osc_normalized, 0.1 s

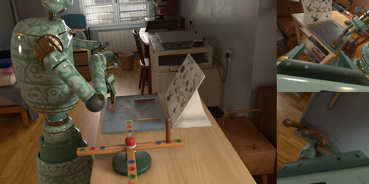R 328 -13 881, 25 20 -95, 63 -77 1, 40. L 355 307 947, 41 -78 -47, -85 -51 11, 110. Base. Camera 320 -1533 1486, 10 92 -38, 99 -13 -6

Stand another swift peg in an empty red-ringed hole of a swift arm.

[-0.001, 0.002, -0.021, 0.009, 0.002, 0.000, 0.27, 0.000, 0.000, 0.000, 0.000, 0.000, 0.000, -1.00, 0.000, 0.000, 0.000]
